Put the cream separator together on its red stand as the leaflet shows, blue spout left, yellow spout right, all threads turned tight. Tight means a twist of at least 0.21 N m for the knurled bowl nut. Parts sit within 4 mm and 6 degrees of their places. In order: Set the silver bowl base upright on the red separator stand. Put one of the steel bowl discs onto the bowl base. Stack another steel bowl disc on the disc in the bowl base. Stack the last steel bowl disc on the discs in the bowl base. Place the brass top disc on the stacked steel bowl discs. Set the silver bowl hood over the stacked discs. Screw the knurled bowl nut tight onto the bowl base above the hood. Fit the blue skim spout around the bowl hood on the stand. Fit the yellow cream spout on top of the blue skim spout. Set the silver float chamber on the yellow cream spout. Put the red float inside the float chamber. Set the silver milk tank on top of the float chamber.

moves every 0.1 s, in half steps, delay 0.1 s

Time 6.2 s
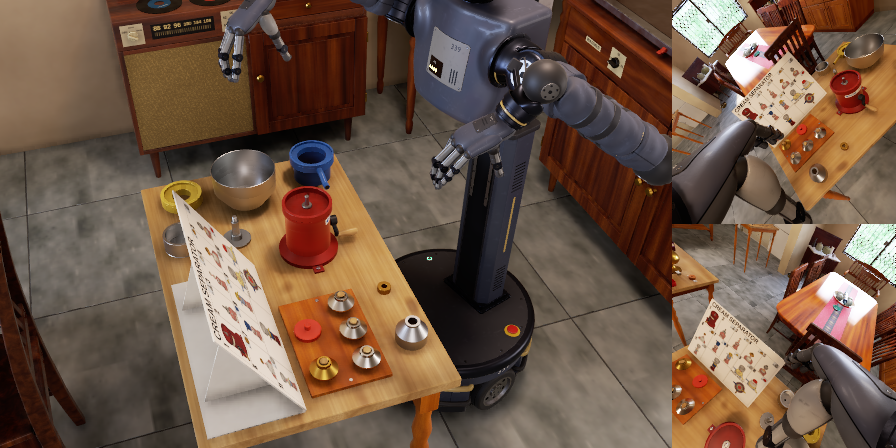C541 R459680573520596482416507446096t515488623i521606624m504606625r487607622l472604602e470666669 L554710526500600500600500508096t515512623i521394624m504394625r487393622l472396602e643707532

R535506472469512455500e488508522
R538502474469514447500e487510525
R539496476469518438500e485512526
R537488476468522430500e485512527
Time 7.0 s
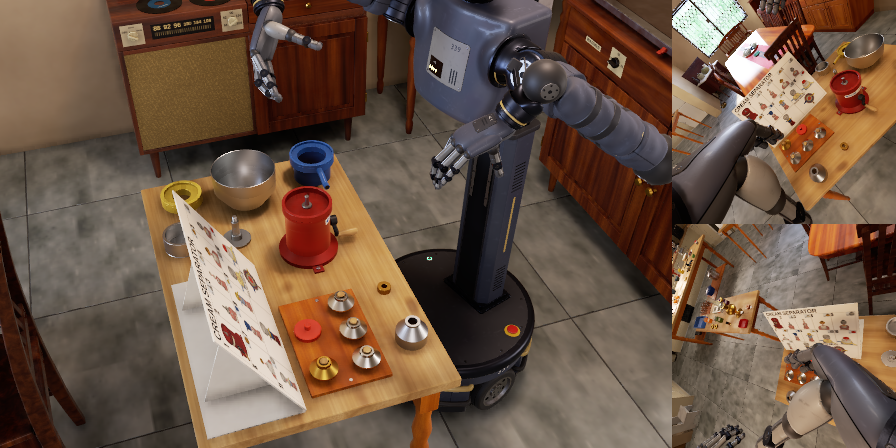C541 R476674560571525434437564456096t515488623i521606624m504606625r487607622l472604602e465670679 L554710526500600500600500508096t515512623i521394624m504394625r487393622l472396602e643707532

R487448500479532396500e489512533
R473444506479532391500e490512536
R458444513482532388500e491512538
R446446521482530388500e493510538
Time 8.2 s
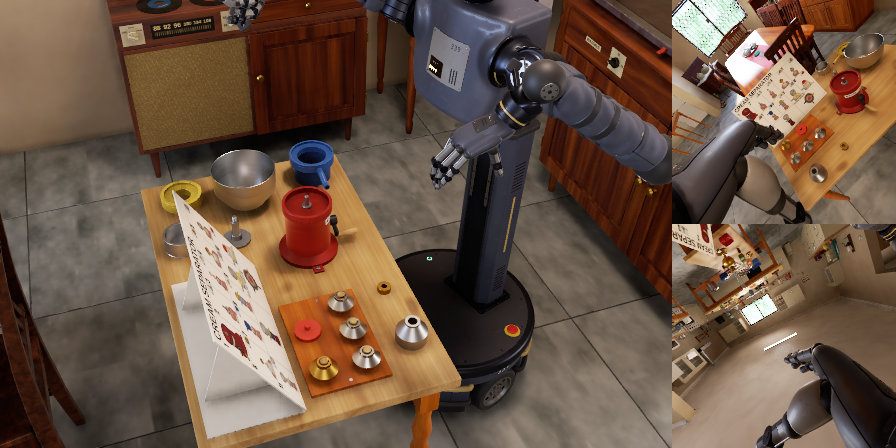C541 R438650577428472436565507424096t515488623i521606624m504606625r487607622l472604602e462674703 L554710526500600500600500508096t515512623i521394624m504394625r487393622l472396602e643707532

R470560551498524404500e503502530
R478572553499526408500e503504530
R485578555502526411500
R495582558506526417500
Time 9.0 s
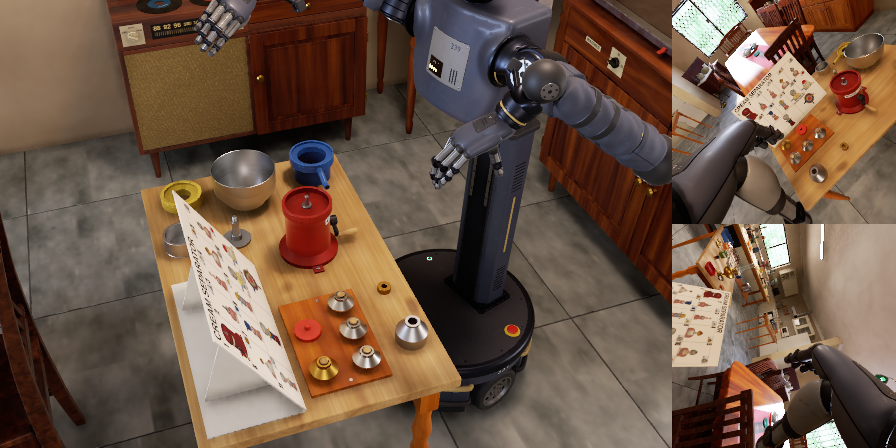C541 R434687603441575471497462408096t515488623i521606624m504606625r487607622l472604602e463677717 L554710526500600500600500508096t515512623i521394624m504394625r487393622l472396602e643707532

R526566559517522445500e508504525
R528558556516520449500e507502523
R530546551514516456500 Le503494503
R528540544514514462500
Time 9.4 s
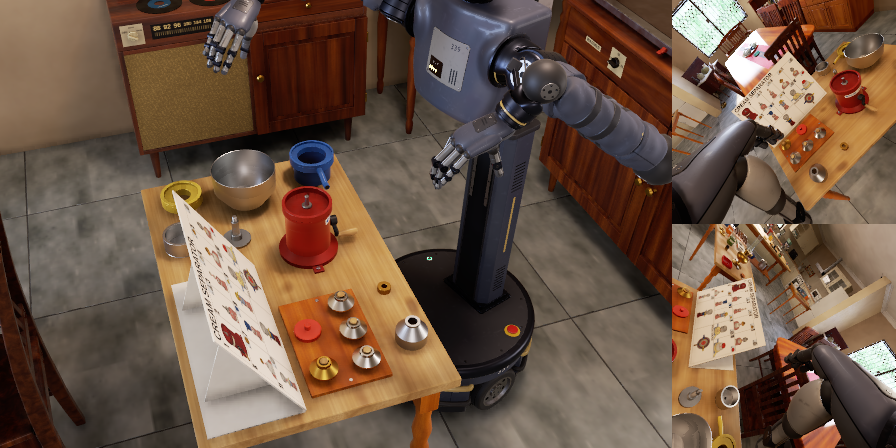C541 R441702617474596488469480407096t515488623i521606624m504606625r487607622l472604602e464678723 L554710526500600500600500508096t515512623i521394624m504394625r487393622l472396602e643707532

R524532539513512469500
R523524533511510476500
R520518525509508481500
R514512517506504486500
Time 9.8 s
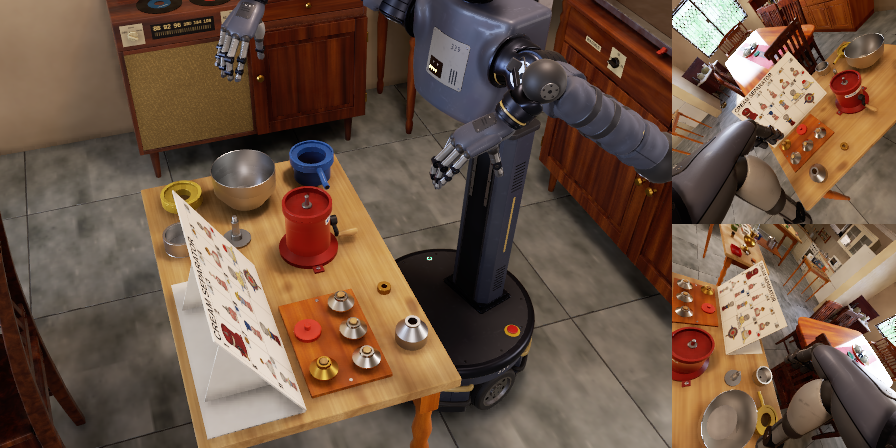C541 R447709625495600498458496409096t515488623i521606624m504606625r487607622l472604602e465680726 L554710526500600500600500508096t515512623i521394624m504394625r487393622l472396602e644706532

R507506508504502493500
R503502503
hold
hold
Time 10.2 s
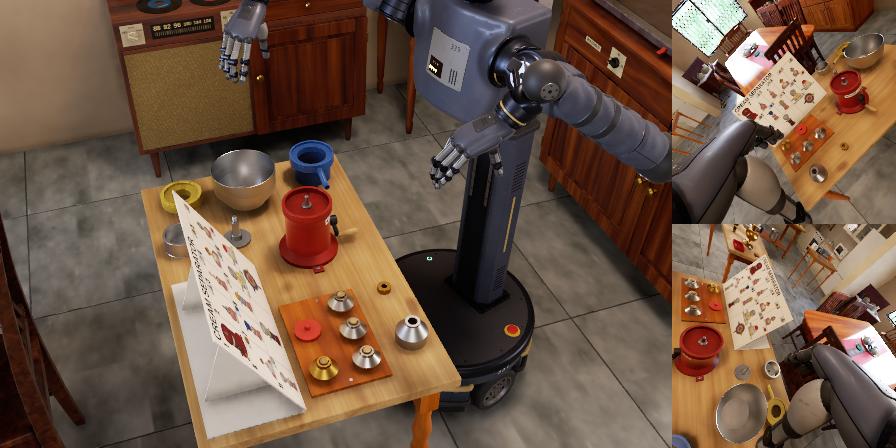C541 R449710627500600500457500410096t515488623i521606624m504606625r487607622l472604602e465681727 L554710526500600500600500508096t515512623i521394624m504394625r487393622l472396602e644706532

hold
Rr500499500
Ri501500500m501500500r500482501l500495503
Ri502500500r501452490l503467506
Ri502500500m502500500r502437461l507440489
Rr502456449l507442460
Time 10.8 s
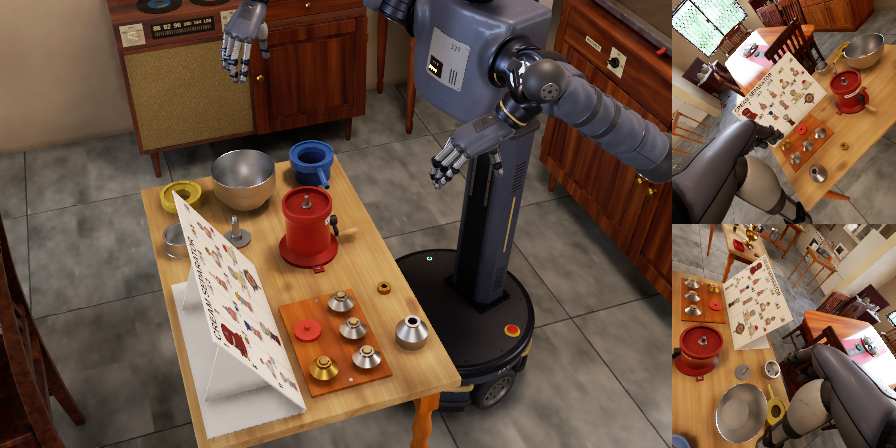C541 R449710627500600500457500410096t515488623i522605624m505606625r488572618l474583609e465681727 L554710526500600500600500508096t515512623i521394624m504394625r487393622l472396602e644706532

Rr501482461l502470454
Rr501498480l500494469
Rl501502489
Rr500500495l501500496
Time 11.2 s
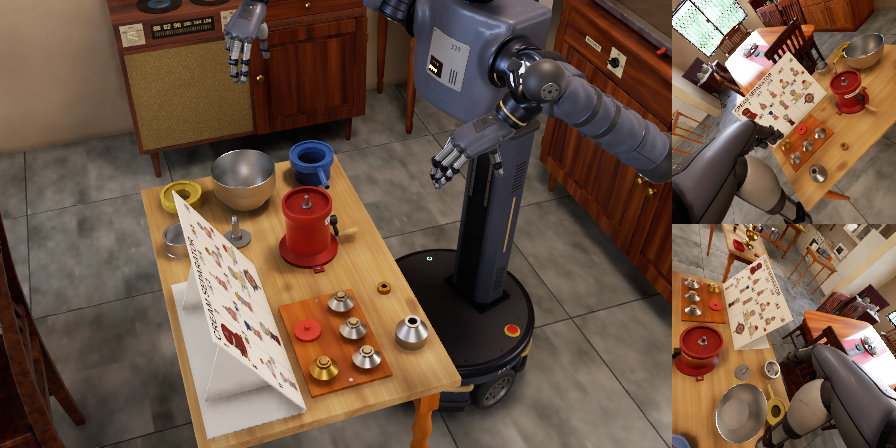C541 R449710627500600500457500410096t515488623i523606624m506606625r490540569l478539562e465681727 L554710526500600500600500508096t515512623i521394624m504394625r487393622l472396602e644706532

Rr500500498 Lr500501500
Rl500500499 Li501500500m501500500r500518501l500505503
Li502500500r501547490l503533506
Lm502500500r502563461l507560489
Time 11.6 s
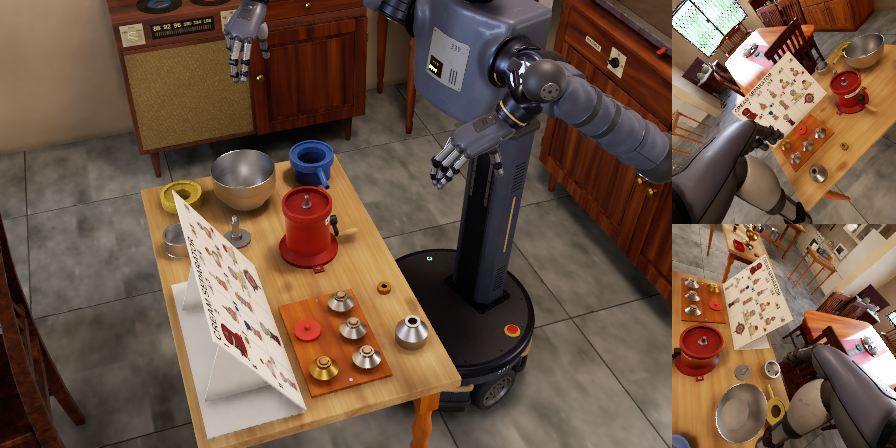C541 R449710627500600500457500410096t515488623i523606624m506606625r490540566l479539560e465681727 L554710526500600500600500508096t515512623i522395624m504394625r487404623l472399604e644706532

Li502500500r502545450l507558460
Lr501518457l502530454
Ll500506469
Lr501500493l501498489
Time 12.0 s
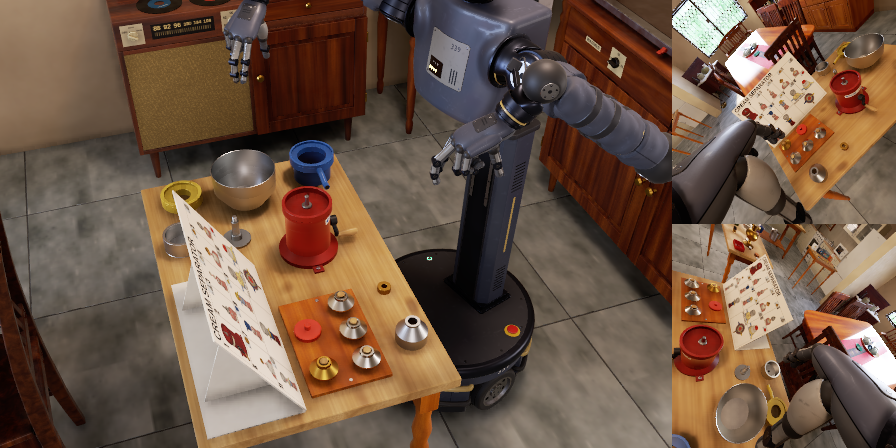C541 R449710627500600500457500410096t515488623i523606624m506606625r490540566l479539560e465681727 L554710526500600500600500508096t515512623i524395624m506394625r489460571l478462566e644706532

Rt500503501i501494501m500497500 Lt500497501i500506501m500503500r501500497l501500496
R496506493t500511501i501485501m500488500 L493508498500498500500t500489501i500515501m500512500l501500498
R493516483t500512501i500486501m500488500 L484520496500496500500t500489501i500514501m500512500r500500499
R488532466500504500500t500512500i500489500m500488500 L469538493500490500500t500488500i500505500m500512500
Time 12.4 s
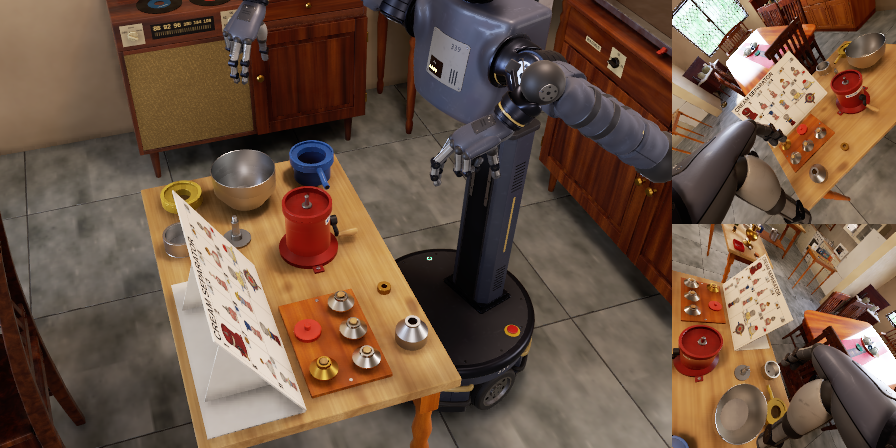C541 R448711626500600500457500410087t515495625i524595626m506599625r490540566l479539560e465681726 L553711526500600500600500509087t515505625i524406626m506401625r490460566l479461560e644706532

R480548450t500511500i500489500m500488500e486498460 L453556489500486500500t500496500i500503500m500505500
R475564439500506500500t500513500i500489500m500488500 L441572485500482500500t500498500i500499500m501500500
R473576433498506501500t500514500i500489500m500488500 L434582483498478501500t500491501i500505500m500504500r500500499l500500499
R473584433498506501500t500512500i500495500m500489500 L428586482498476501500t500497500i500501500m500502500r500500501l500499500
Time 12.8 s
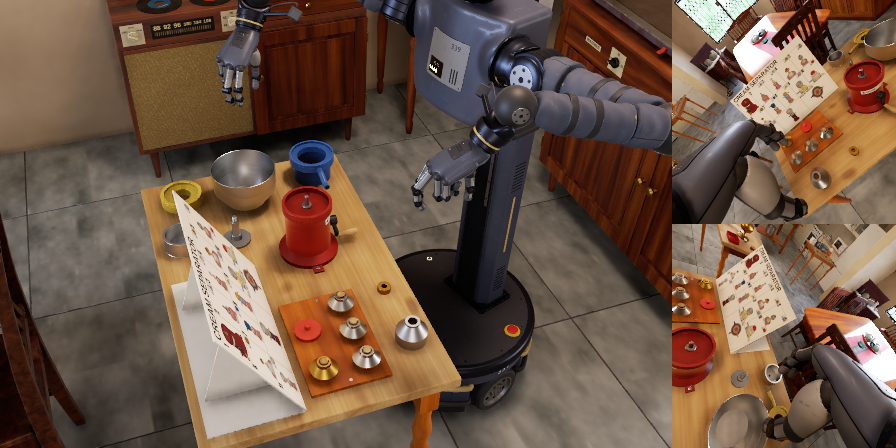C541 R444723614500600501453501411058t515510624i524581626m506584625r490540566l479539560e462681718 L543725523501600500598499521075t515498624i524409626m506408625r490460566l479461560e645692534

R472588435500508500500t500503500i500495500m500495500 L426588483501476502500t500490500i500504500m500506500r500500499l500500499
R476590441500508500500t500502500m500496500e485528438 L426588483501478502500t500502500i500499500m500501500r500500501l500500501
R479592444498506501500t500501500e488530441 L428588482499478502500t500503500m500499500
R483596451498506501500t501514498i499493499m500492498r500501498l500500498e490540447 L429586486499476502500m500498500
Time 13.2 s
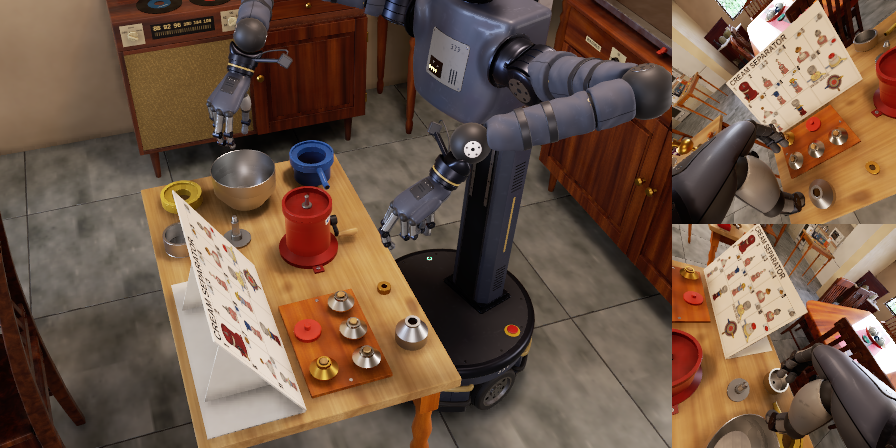C541 R438742600500600501449501414044t515517624i524575626m506576625r490540566l479539560e458687703 L527744519502600500593499537065t515492625i524412626m506412625r490460566l478461559e628671532

R483600457498506501500t500502500i500498500m500499500r500501500l501500500e492544448 L429584488499478504500
R484604463498508501500i500501500 L433578487499480502500
R489602470499508502500r500500501l500500501 L443568486501482502500
R494594481501506502500 L459548490501486502500
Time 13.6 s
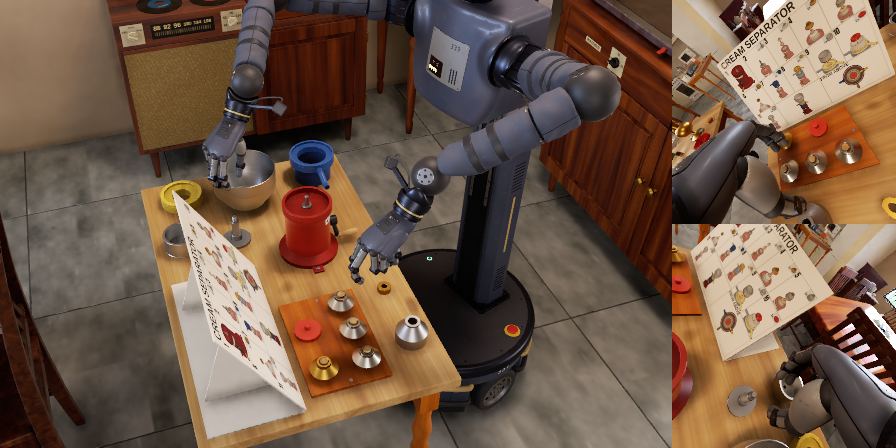C541 R435765591501600500445500417038t515521624i524573625m506574625r490541566l479539559e456697691 L512762516501600500586499552070t515496625i524411626m506411625r490460566l478461560e603670528

R496580489500504500500e500540473 L475528495499492502500
R499558496498504501500e503526482 L489512499499496502500
R500536500
R500516500
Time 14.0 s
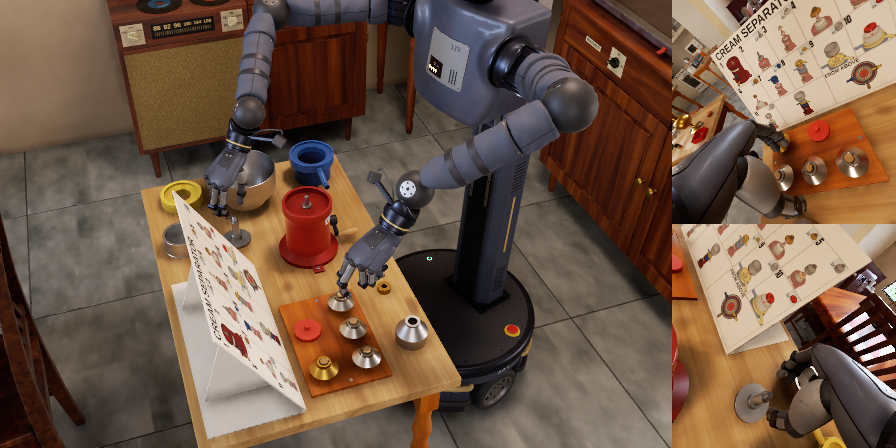C541 R434781589500600500442500418040t515519624i524574625m506574625r490541566l478539560e456706685 L507768515500600500583500556070t515496625i524411626m506411625r490460566l478461560e594674527

hold
hold
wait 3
R504510499
R507522496
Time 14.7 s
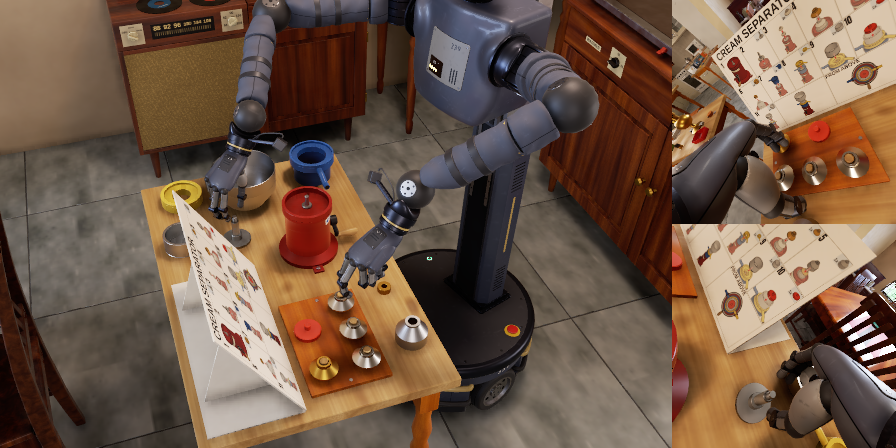C541 R434782589500600500442500419040t515519624i524574625m506574625r490541566l478539560e456707685 L508768515500600500583500556070t515496625i524411626m506411625r490460566l478461560e594674526

R505538496
R504548499
R502554499
R500554500
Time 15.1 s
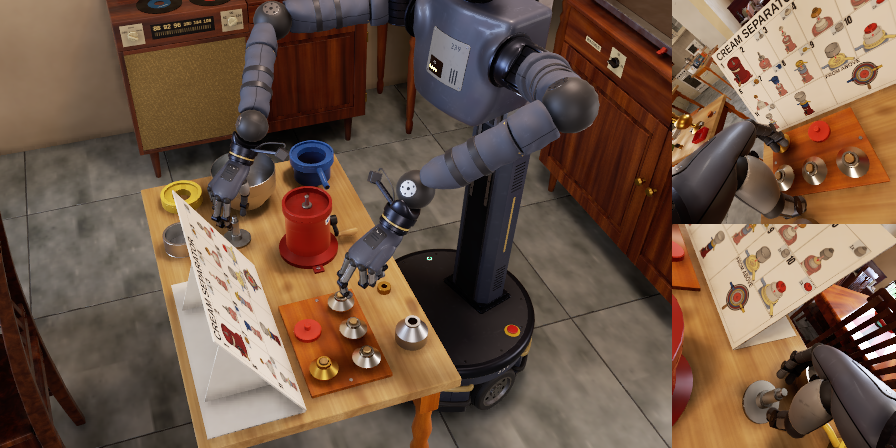C541 R435790588500600500442500419040t515519624i524574625m506574625r490541566l478539560e457712683 L508768515500600500583500556070t515496625i524411626m506411625r490460566l478461560e594674526

R500544500
R500530500
R500514500
hold
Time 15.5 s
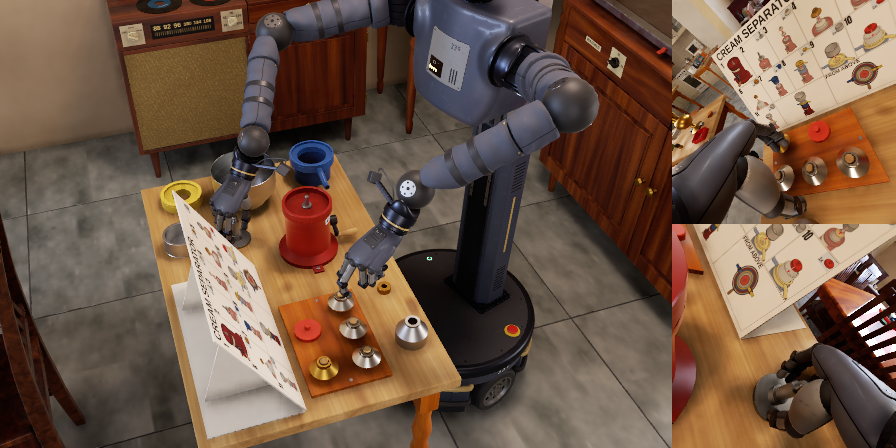C541 R435800588500600500442500419040t515519624i524574625m506574625r490541566l478539560e458718681 L508768515500600500583500556070t515496625i524411626m506411625r490460566l478461560e594674526

hold
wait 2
Rt500509500i500491500m500492500
Rt500513500i500488500m500488500
Rt500513500i500487500m500488500
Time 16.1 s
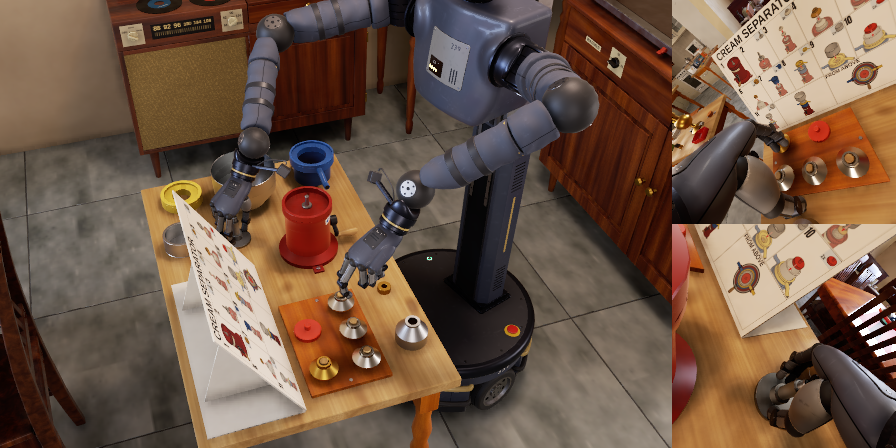C541 R435800588500600500442500419032t515523625i524570626m506570626r490541566l478539560e458718681 L508768515500600500583500556070t515496625i524411626m506411625r490460566l478461560e594674526

Rt500502499i500498499m500499499
Rt501506498i499498499m500498498r500500499l501500499
Rt501513496i499495498m500495497r500500497l501500497
Rt501516495i499493498m500492497
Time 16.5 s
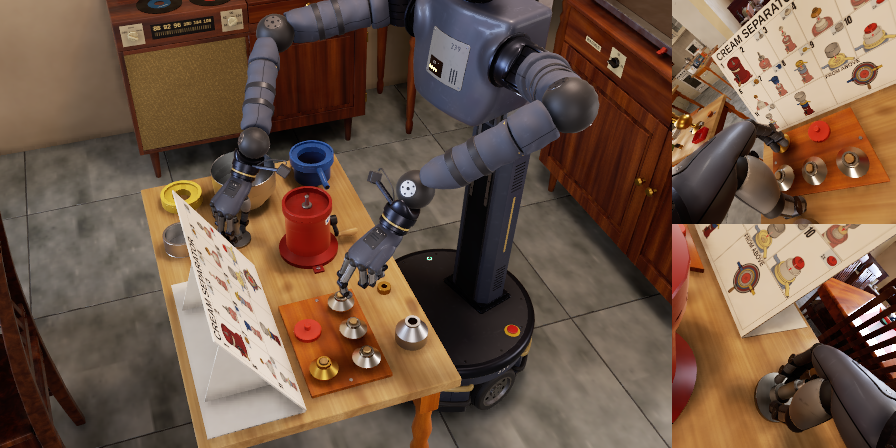C541 R435800588500600500442500419021t515529624i523564625m506566625r490541566l479539559e458718681 L508768515500600500583500556070t515496625i524411626m506411625r490460566l478461560e594674526

Rt501510497i499495498m500495498r500500497l501500497
Rt501510497i499494498m500494498r500500497l501501497
hold
Rr500500497l500500498
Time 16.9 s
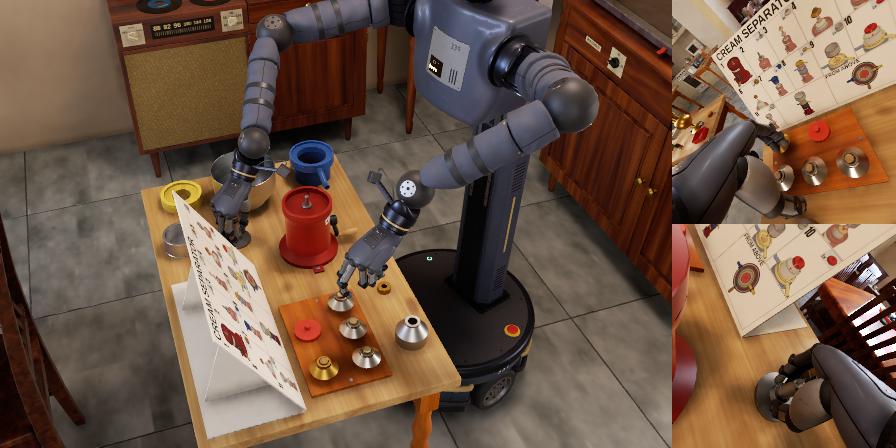C541 R435800588500600500442500419019t515530624i524564625m506565625r490540562l479540555e458718681 L508768515500600500583500556070t515496625i524411626m506411625r490460566l478461560e594674526

Rm500495499r500500497l500500498
hold
Rr500501497l500501498
R500492500e498488501
R500480500500502500500
